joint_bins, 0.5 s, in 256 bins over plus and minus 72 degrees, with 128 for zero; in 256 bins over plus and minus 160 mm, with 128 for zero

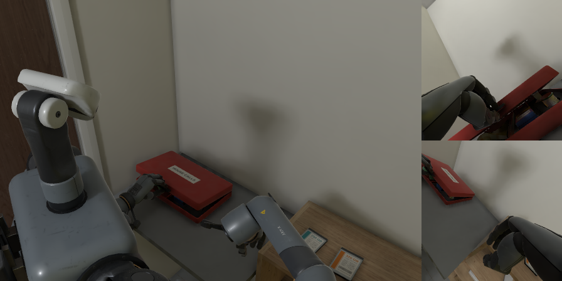R joints 69 52 -77 115 -130 55 -125, 452 32 994, 0 0 -100, 83 55 0, 20, tips 17 28 123, 25 65 124, 6 65 124, -14 65 121. L joints -35 6 11 102 9 23 4, 394 487 890, 79 27 -55, -52 -17 -83, 3, tips 17 -33 124, 24 -52 124, 6 -53 124, -13 -51 121. Torso joints 752. Base. Camera 5 -553 1855, 41 71 -57, 87 -50 0

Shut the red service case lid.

128 128 128 128 128 128 128 55 128 128 128 128 128 128 128 128 128 128 128 128 131 128 126 115 129 139 126 0 128 128 128 128 127 129 128 128 128 128 127 129 128 128 128 128
